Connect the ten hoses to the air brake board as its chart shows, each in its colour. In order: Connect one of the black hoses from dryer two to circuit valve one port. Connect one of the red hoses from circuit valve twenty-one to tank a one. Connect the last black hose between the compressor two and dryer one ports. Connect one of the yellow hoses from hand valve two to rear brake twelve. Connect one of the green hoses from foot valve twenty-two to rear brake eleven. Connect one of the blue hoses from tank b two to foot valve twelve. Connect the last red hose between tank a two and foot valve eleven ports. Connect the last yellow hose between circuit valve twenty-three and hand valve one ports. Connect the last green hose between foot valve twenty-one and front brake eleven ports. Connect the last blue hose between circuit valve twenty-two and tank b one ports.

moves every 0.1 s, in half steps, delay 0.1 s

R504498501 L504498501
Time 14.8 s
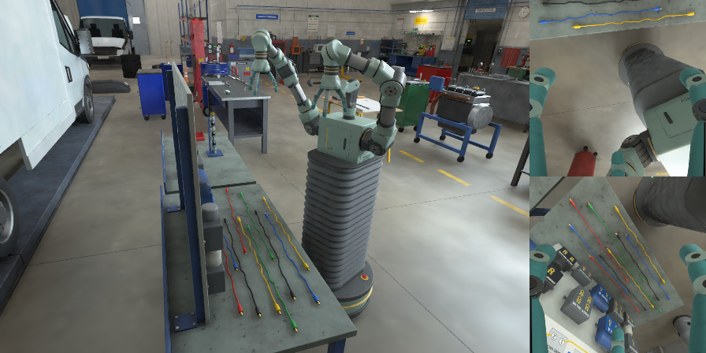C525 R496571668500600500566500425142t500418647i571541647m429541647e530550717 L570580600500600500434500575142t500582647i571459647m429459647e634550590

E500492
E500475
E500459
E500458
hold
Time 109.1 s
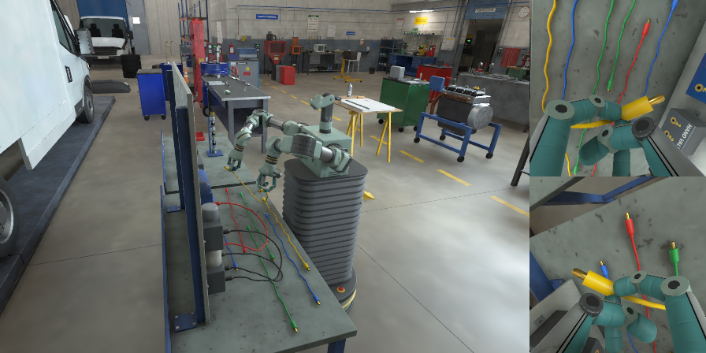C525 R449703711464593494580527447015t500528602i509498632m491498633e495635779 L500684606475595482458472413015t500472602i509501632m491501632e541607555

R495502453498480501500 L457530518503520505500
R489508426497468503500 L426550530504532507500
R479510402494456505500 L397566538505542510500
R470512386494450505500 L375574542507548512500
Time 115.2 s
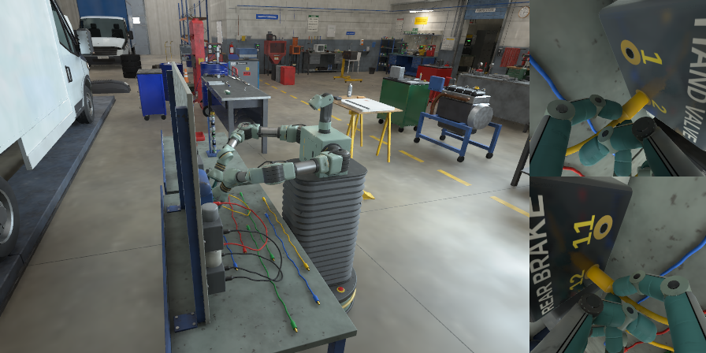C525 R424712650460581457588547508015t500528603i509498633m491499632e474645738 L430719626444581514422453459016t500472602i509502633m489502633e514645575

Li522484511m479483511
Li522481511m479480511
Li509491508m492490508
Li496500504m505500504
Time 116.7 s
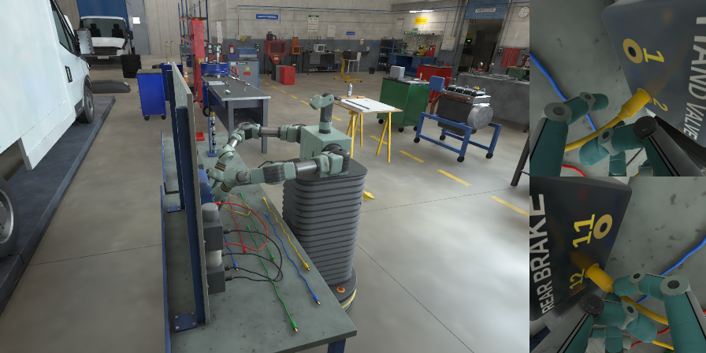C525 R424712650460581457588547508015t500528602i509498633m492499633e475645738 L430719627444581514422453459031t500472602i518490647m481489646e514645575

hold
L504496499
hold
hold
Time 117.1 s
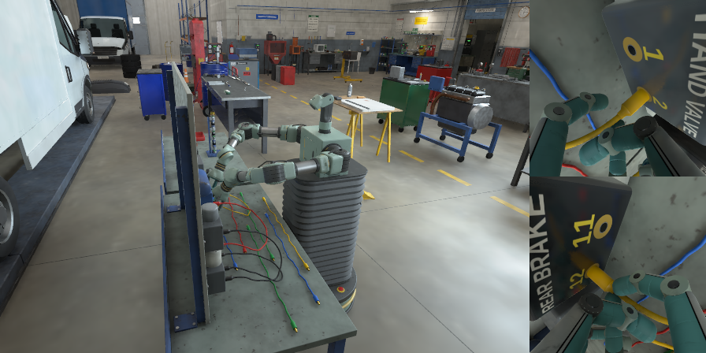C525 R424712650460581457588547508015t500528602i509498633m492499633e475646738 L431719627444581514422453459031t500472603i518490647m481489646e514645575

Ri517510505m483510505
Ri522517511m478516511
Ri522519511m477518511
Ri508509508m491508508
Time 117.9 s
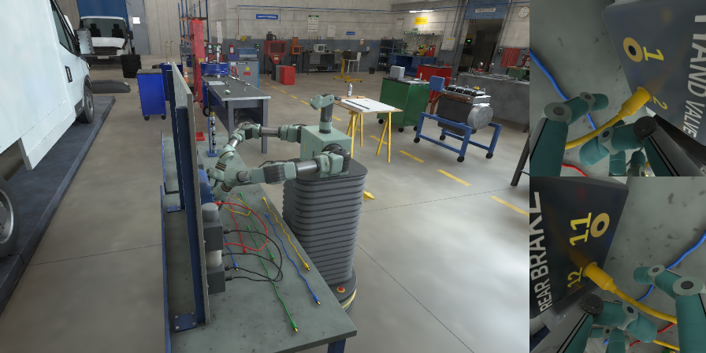C525 R425712650461581457588547508040t500528602i524513646m476513646e475646738 L431719627443581514422453459031t500472603i518490647m481489646e514645575

hold
Rm502500500
R504496501i499500500 L504496499
R507488504 L509490498
R512478510 L516478496
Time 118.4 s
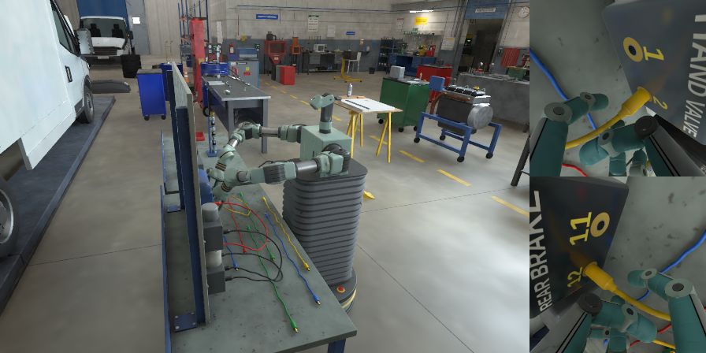C525 R425712650461581457588547508032t500528602i519511646m482511646e475646738 L431719627443581514422453459031t500472603i518490647m481489646e514645575

R525460520 L531460495
R537448530 L549444490
R548444535500506500500 L573436480498496499500
R554450537502512499500 L592436465499490498500
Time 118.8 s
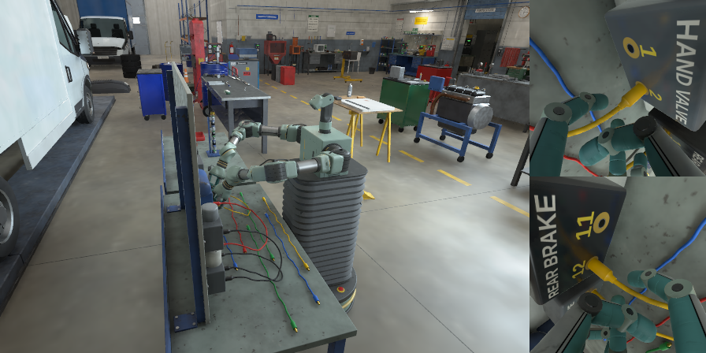C525 R427708653460581457588547508031t500528603i518511646m482511646e475643742 L434714626443581514422453459031t500472603i518490647m481489646e516642572

R551470530504522499500 L607442442497482497500
R546490522509530498500 L616448420495474494500e566438428
R543506511509538497500 L622450407494466492500
R539516501511544497500 L624450402494460492500
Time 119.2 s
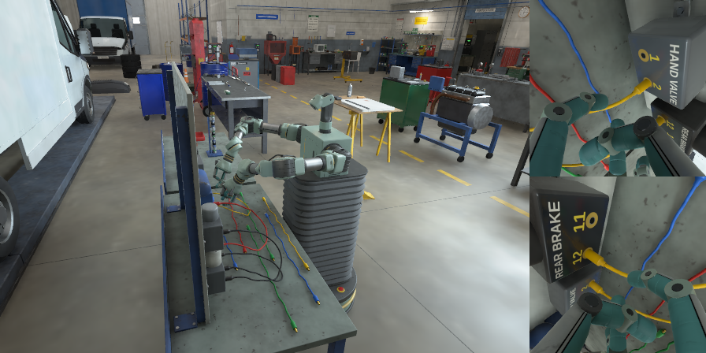C525 R435702658457582463588547501031t500528602i518511646m482511646e477638747 L450705618443582509425453453031t500472603i518490647m481489646e525632561

R541518496509546497500e487484433 L626446402495458490500
R540518491509546497500e487486427 L628444403495458490500
R540518491510546495500 L628442403495458490500
R540520491510546495500 L628442403495458490500e594446451
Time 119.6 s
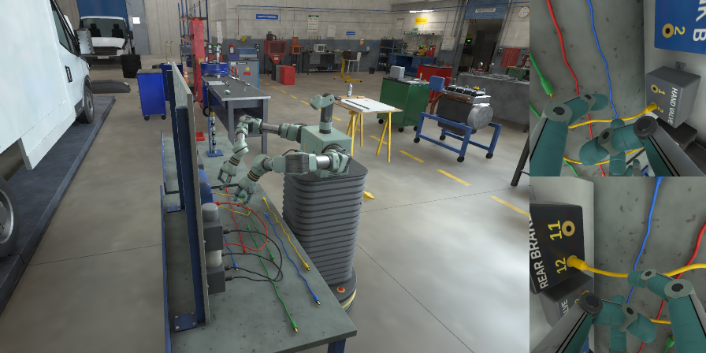C525 R441705659451585479587545481031t500528603i518511646m482511646e475635739 L469697602447584494435455439031t500472602i518490647m481489646e538623551

R538522491510544495500 L626444402495460490500e602452451
R536522490508542494500 L624446400495460488500e608460453
R536522492506540493500 L618456400497462489500e613476452
R533520495506538493500 L609464403497464489500
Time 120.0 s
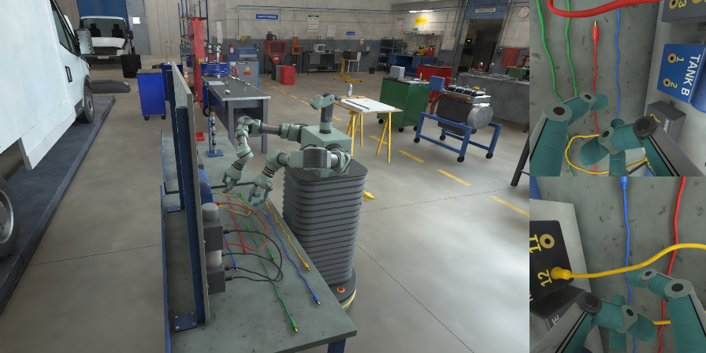C525 R447709658451587495582544463031t500528602i518511646m482511646e474634727 L490688586453586481448456427031t500472603i518490647m481489646e555614542

R526518497506532493500 L587476420498472491500
R519512499504524495500 L562484441498480493500
R510506501 L535492467499488496500
R506502502501506498500
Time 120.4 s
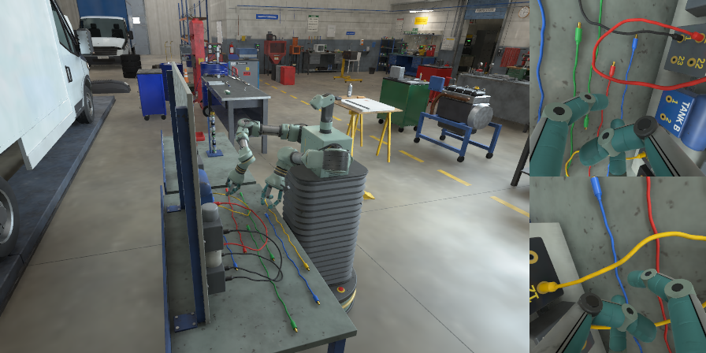C525 R451712657454589507575543449031t500528602i518511646m482511646e474636719 L505683572461588473459458420031t500472602i518490647m482489646e571614535

hold
R501498502
hold
hold
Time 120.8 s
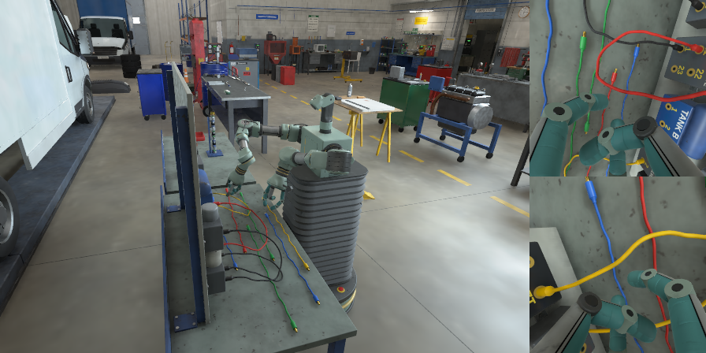C525 R452713657455589509574542447031t500528602i518511646m482511646e474636718 L507683570463589472460458418031t500472603i518490647m482489646e573614534

hold
hold
R499496504 L499498504
hold
hold
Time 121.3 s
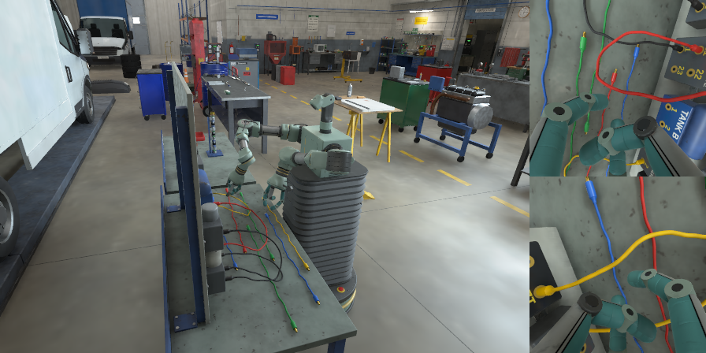C525 R452713657455589509574542447031t500528602i518511646m482511646e474636718 L507683569463589472460458418031t500472603i518490647m482489646e573614534

hold
L501496502
hold
hold
B500503500
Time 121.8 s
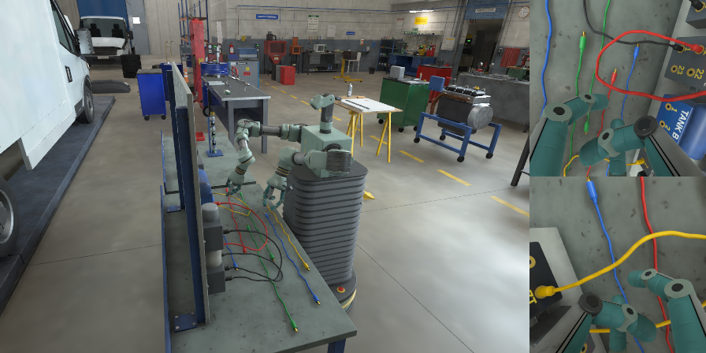C525 R452713657455589509574542447031t500528602i518511646m482511646e474636718 L507683569463589472460458418031t500472602i518490647m482489646e573614535

B500512500
B500525500
B500539500
B499550500
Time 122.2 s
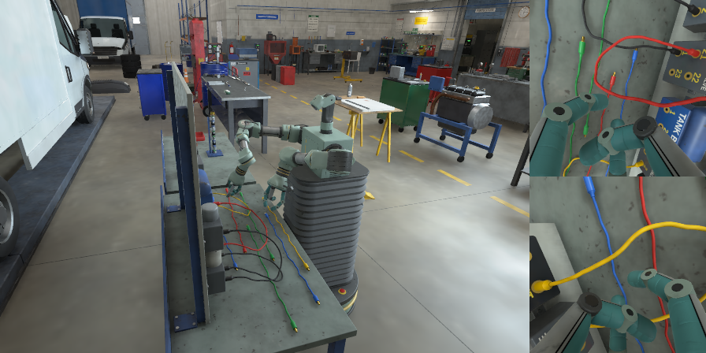C525 R453713653455589508574542447031t500528603i518511646m482511646e475636714 L508683565463589471460457419031t500472603i518490647m481489646e574614530

B499558500
B499562500
B500562500
B500559500
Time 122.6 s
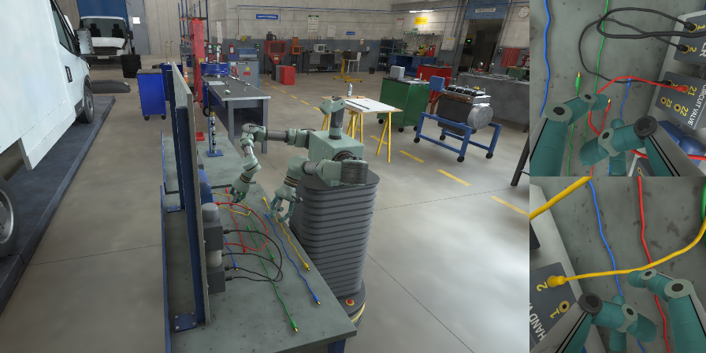C525 R461712628455589509574542447031t500528602i518511646m482511646e481636693 L516683541463589472460458418031t500472603i518490647m482489646e581614509

R500500506 B500553500
B500545500
B500534500
B500520500
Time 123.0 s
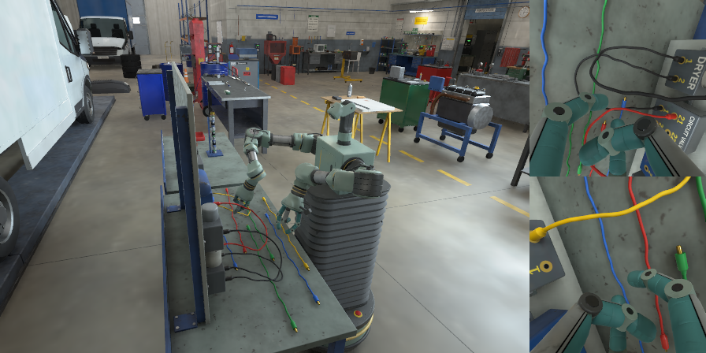C525 R467713609455589509574543447031t500528603i518511646m482511646e488636672 L522683521463589472460458418031t500472603i518490647m482489646e587614489

hold
hold
hold
hold
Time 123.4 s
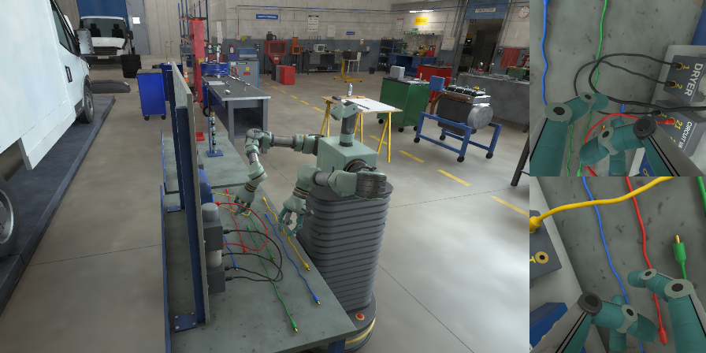C525 R467713607455589509574542447031t500528602i518511646m482511646e489636668 L522683519463589472460458419031t500472603i518490647m482489646e588613484

hold
hold
hold
hold
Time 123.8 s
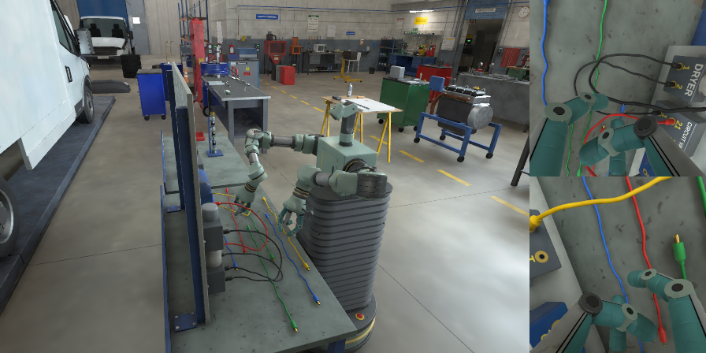C525 R468713606455589509574542447031t500528602i518511646m482511646e489636667 L522683518463589472460458418031t500472602i518490647m482489646e589614484

hold
R505502504501506498500t500482517i514508493m486508493 L512500489501494498500t500518517i514492493m486492493
R510508501501512498500t500454530i509505487m490505487 L525506466499488498500t500546530i509494486m491495487
R520518498504524495500t500456525i507504488 L540520429500476494500t500544525m493496488
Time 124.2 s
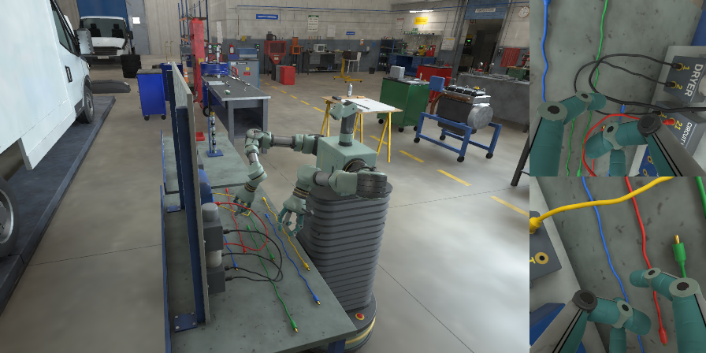C525 R468713606456589510573542446032t500518613i524514642m477514642e489636667 L523683518464589472461458418032t500482614i524487643m476486642e589614484

R526526497504536493500i498499493m502499493 L549534400498466491500i498501493m502501493e562556468
R532534497505544491500t500484503i493496498m507496498 L545560378499456489500i493504498m507504498
R534538498503550490500t500493501i495497499m505497499 L533582370500452487500t500506501i495503499m505503499e537578474
R535538500503552489500t500501500i495497499m505497499 L512602370500448487500t500503501i495503500m505503500e505572483
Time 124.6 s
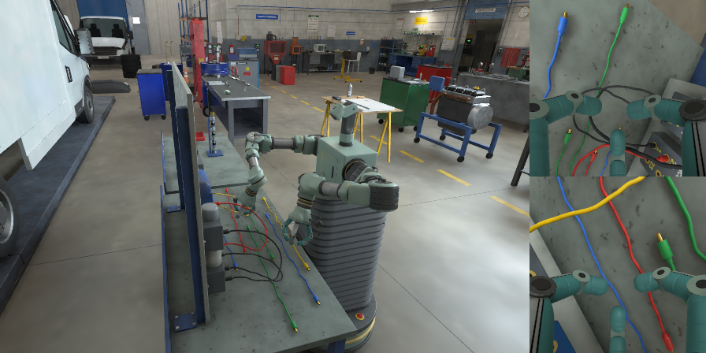C525 R472718606462590519563541434033t500478633i522513633m478513633e489639661 L530690502474590466475460412032t500520632i522487633m478487633e598621479

R535540502502552488500i495497500m505497500 L496616375502446486500t500499500i496503500m505503500e476564491
R535540502502552488500t500507496i492495495m508495495 L484624380502446486500t500493497i494503496m506503496e452552498
R535540502502552488500t500501500i498499500m502499500 L478628385503446489500t500498500i498501500m502501500
R535538500502552488500t500505497i491495495m509495495 L479626389503448489500t500496497i492505495m508505495
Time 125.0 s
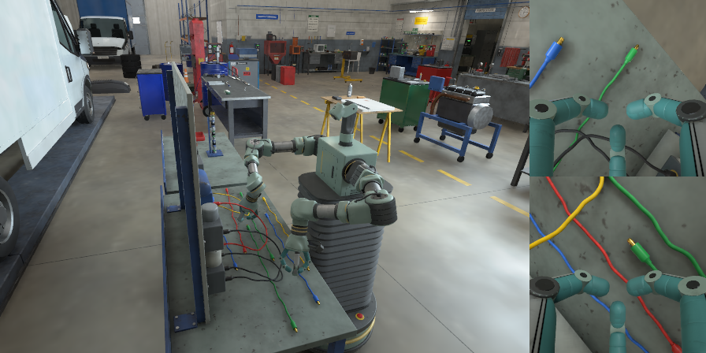C525 R477724606475592530544538419020t500482631i515509630m484509630e490645656 L530709481492592462499462407021t500518631i517490631m484490631e597632477

R533536502499548489500t500498502i502501502m498501502 L479618396503450490500t500503501i501499501m499500501
R527530500498540491500 L484594416502460492500t500502502i502499502m498499502
R520522502498528493500 L489566438504470495500t500502502
R512510502499516496500 L495536467
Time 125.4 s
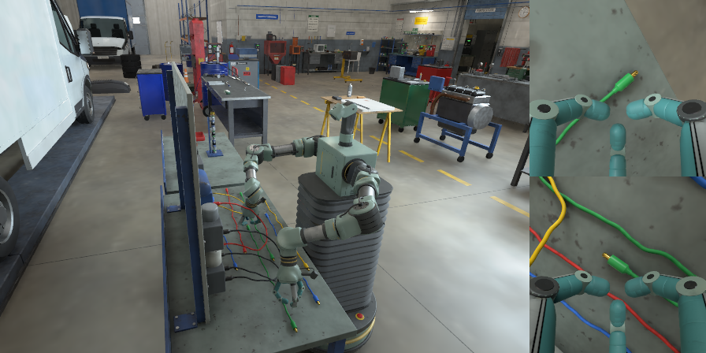C525 R483730606489593535524536410021t500481632i516509632m484509632e490653653 L527728464508593464521463409022t500519633i516491632m484491632e587641478

L498514485500492500500
hold
hold
hold
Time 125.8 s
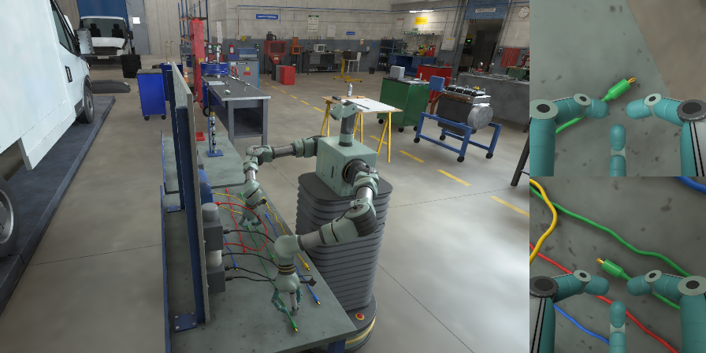C525 R484731606492593535520536409023t500481632i517510632m483510632e491655653 L527731461510593465526464410023t500519633i517490633m483490633e584644479

Lt500497505
Lt500481504
Lt500475495
Lt500469478
Lt500471471
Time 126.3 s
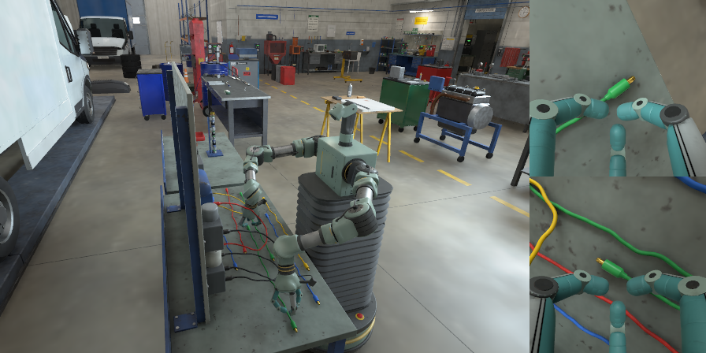C525 R484732606492593535520536409023t500481632i517510632m483510632e491655653 L526732461510593465526464410012t500503635i517490633m483490633e584644479

Lt500479475
hold
hold
hold
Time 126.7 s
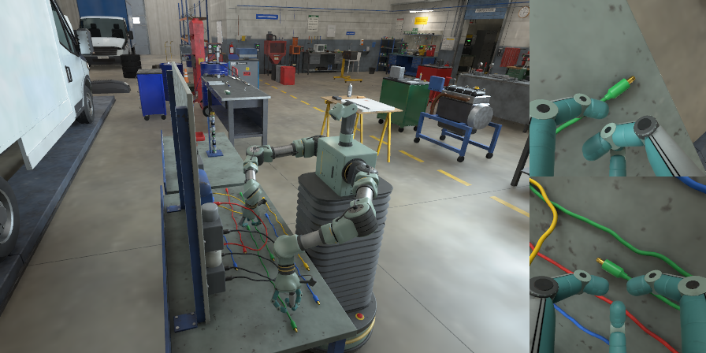C525 R484732606492593535520536409023t500481632i517510632m483510632e491655653 L526732461510593465526464410028t500473604i517490633m483490633e584644479

Rt500513506
Rt500522500
Rt500528488
Rt500530473
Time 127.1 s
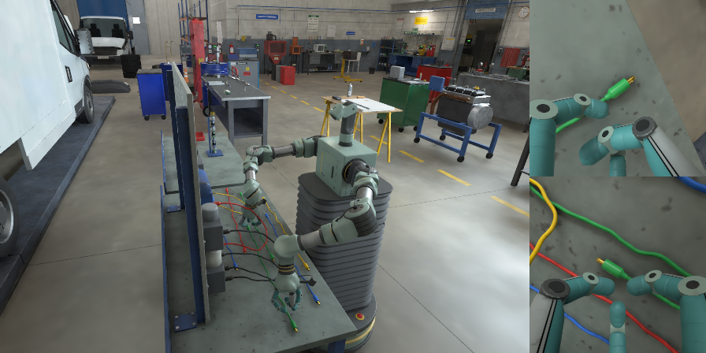C525 R484731606492593535520536409015t500492636i517510632m483510632e491655653 L526731461510593465526464410029t500472603i517490633m483490633e584644479

Rt500526471
hold
hold
hold
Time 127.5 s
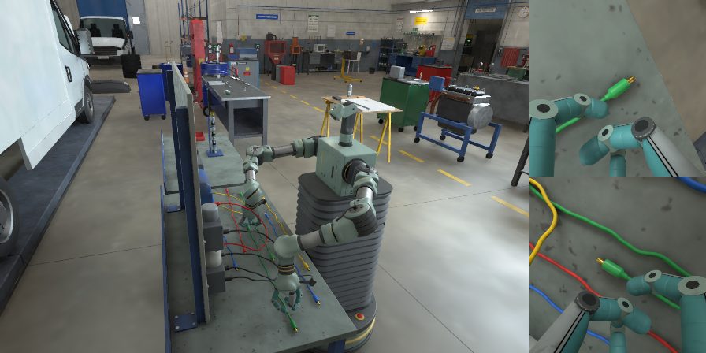C525 R484731606492593535520536409028t500526605i517510632m483510632e491655653 L527731461510593465526464410029t500472603i517490633m483490633e584644479

hold
R500512508 L506510502500498500500
R500526515500502500500 L508524502
R498544520 L512544502500496500500
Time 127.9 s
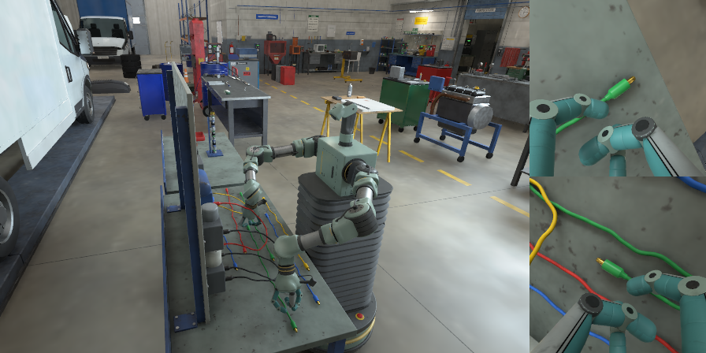C525 R484732606492593535520536409029t500528603i517510632m483510632e491655653 L527732461510593465526464410029t500472603i517490633m483490633e584644479

R500554521 L512552502
R501550517 L510548501
R501536511 L506534502
R501518504 L502518501
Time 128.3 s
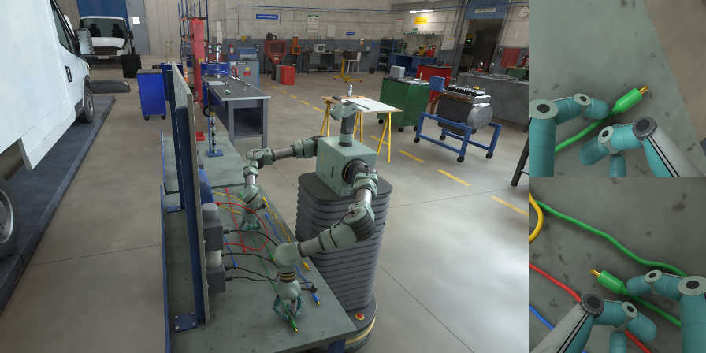C525 R483741609493593535519536409029t500528603i517510632m483510632e491660654 L528741461511593466527464411029t500472603i517490633m483490633e583648479

R501506502
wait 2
L503496503
R501498502
hold
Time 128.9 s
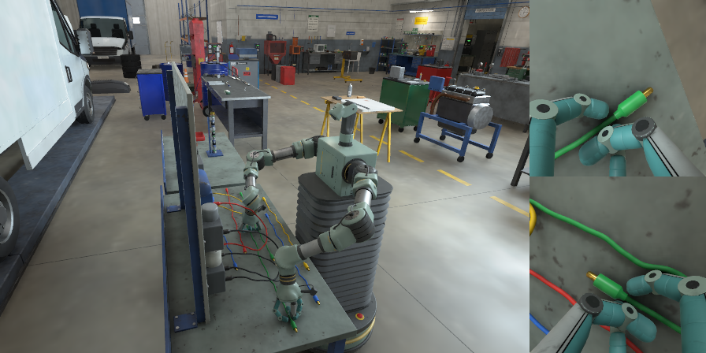C525 R483742609493593535519536409029t500528603i517510632m483510632e491662654 L528742461511593466527464411029t500472603i517490633m483490633e582650480

Ri488493503m512493503
Ri485492497m515492497
Ri484491493m516491493
Ri482490486m518490486
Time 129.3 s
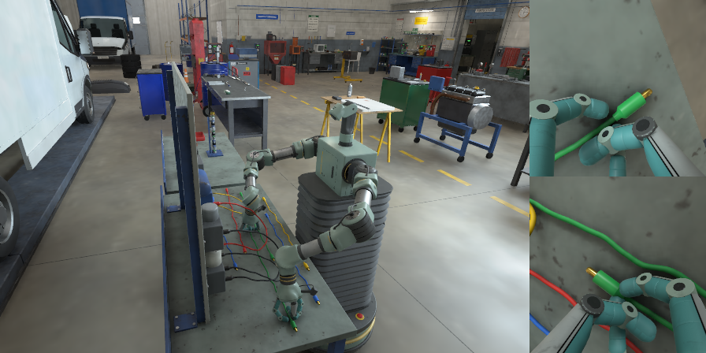C525 R483742609493593535519536409017t500528603i510504634m490504634e491662654 L528742461511593466527464411029t500472603i517490633m483490633e582650480

Ri481492484m519492484
Ri481495485m519495485
Ri481499486m519499486
hold
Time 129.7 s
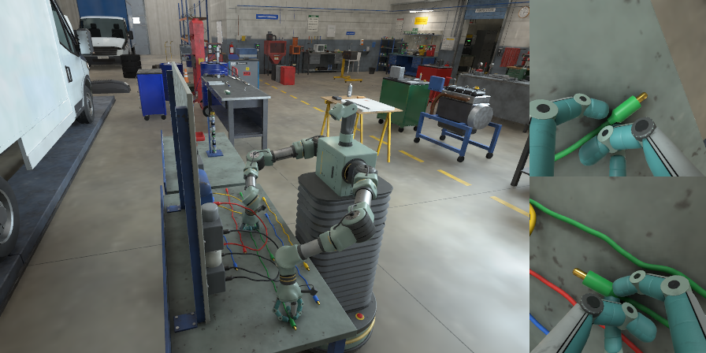C525 R483742609493593535519536409016t500528603i509498632m491498632e491662654 L528742461511593466527464411029t500472603i517490633m483490633e582650480

Ri481499487
hold
hold
Li488507503m512507503
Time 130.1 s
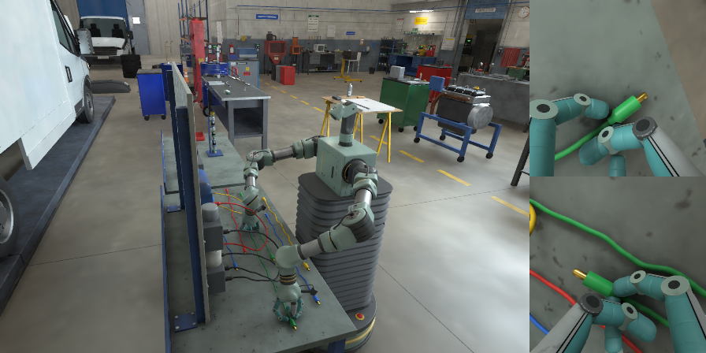C525 R483742609493593535519536409015t500528603i509498632m491498632e491662655 L528742461511593466527464411029t500472603i517490633m483490633e582650480

Li485509496m515509496
Li483510492m517510492
Li481510485m519510485
Li480507483m520507483
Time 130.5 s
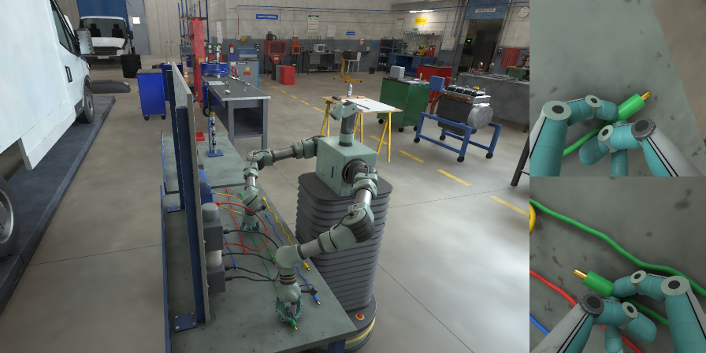C525 R483742609493593535520536409015t500528603i509498632m491498632e491662654 L528742461511593466527464411016t500472603i510498634m490498634e582650480

hold
hold
Li481503486
Lm519503486
hold
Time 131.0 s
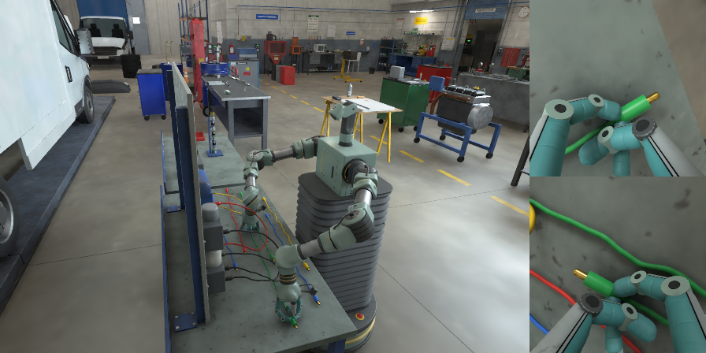C525 R483742609493593535520536409015t500528603i509499632m491499632e491662654 L528742461511593466527464411015t500472603i509501632m491501632e582650480

hold
R501486502 L502484501
R504470501 L503470503
R512442502 L510440507
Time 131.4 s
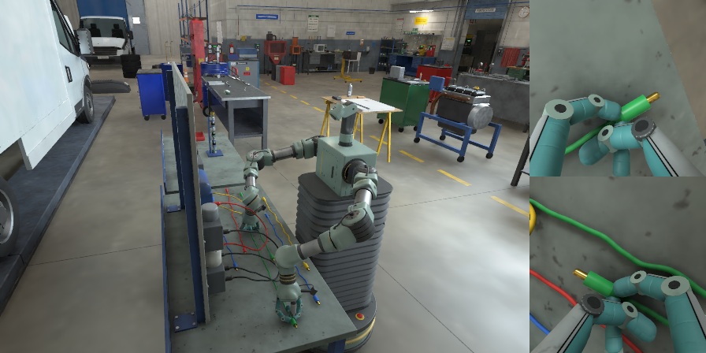C525 R483742609493593535520536409015t500528603i509499632m491499632e491662654 L528742461511593466527464411015t500472603i509501632m491501632e582650480

R526418504 L525418516
R561408514 L557406526e565448484
R593412526 L588408539
R606428538500494500500 L603414554501504502500
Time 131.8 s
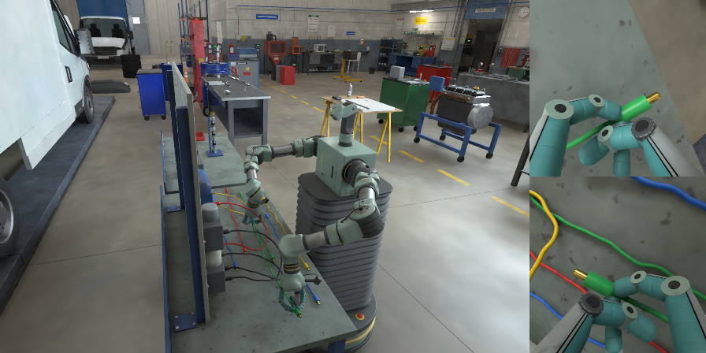C525 R488730609492593535519536409015t500528603i509499632m491499632e490655656 L533730463511593466527464411015t500472603i509501632m491501632e588644478

R595440545500486500500 L590416569501512502500
R550454550498472501500 L546408585500526506500e569486494
R503464553498460501500 L500396598500538506500
R460470555498452501500 L463382608499548510500
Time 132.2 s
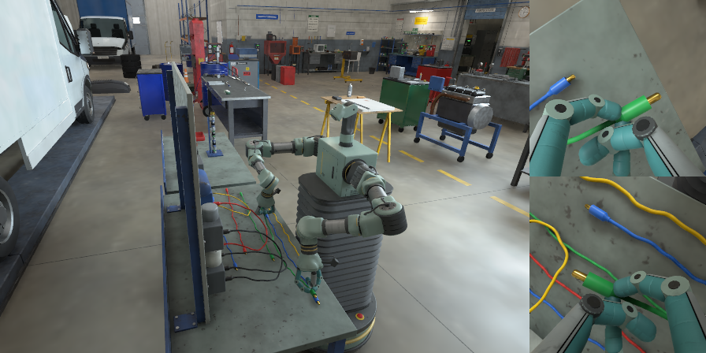C525 R502721616488594533527535411015t500528603i509499632m491499632e489649661 L545716474505594465521465409015t500472603i509501632m491501632e605639475

R440474553498446499500 L448374616501552511500
R433476551498444499500 L443372619501554511500
R431476548498444501500 L441372620503554511500
R432476546498444501500 L435378618503554511500
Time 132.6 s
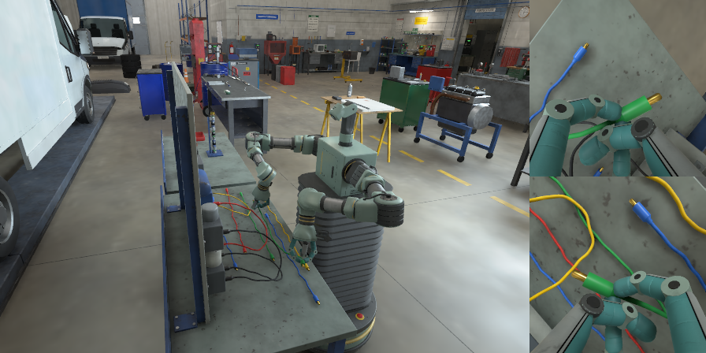C525 R492717624479594527553534422015t500528603i509499632m491499632e489641672 L537697492490594466496466406015t500472603i509501632m491501632e604633476

R430476546497444503500 L427384618505554510500
R429478543498444501500 L419394616505552510500e423428533
R431480542498448501500 L417406611506548508500e418436538
R443484535498456501500 L428428593506538508500e429450535
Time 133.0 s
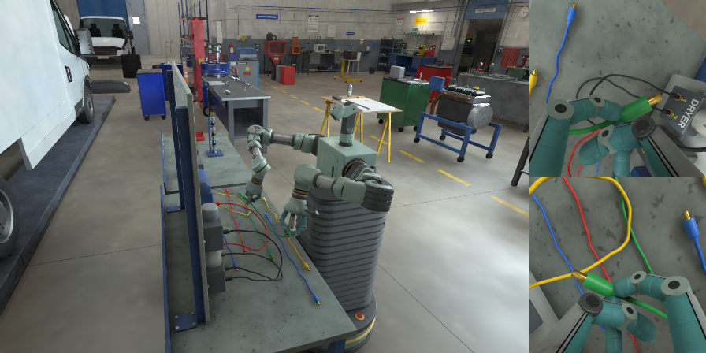C525 R480714631472594518574533441015t500528603i509499632m491499632e490636685 L524679511475593473471467410015t500472603i509501632m491501632e593623480

R459488525498468501500 L446450569505528506500
R479492515498480501500 L469472541
R492494506 L486486519501508502500
R499496502 L496494505
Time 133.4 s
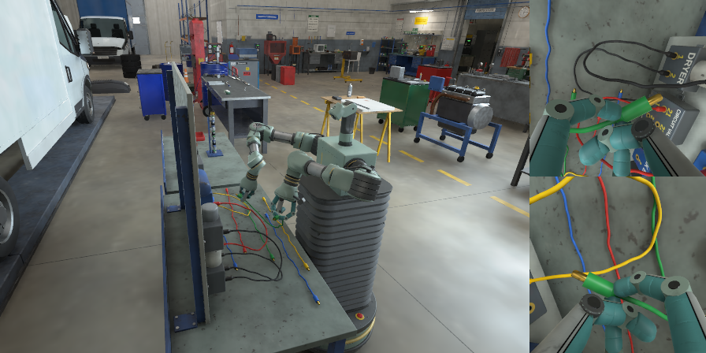C525 R473712635469594511583533455015t500528603i509499632m491499632e493634694 L515671522469593480458468415015t500472603i509501632m491501632e584615485

hold
hold
hold
hold
B502494500
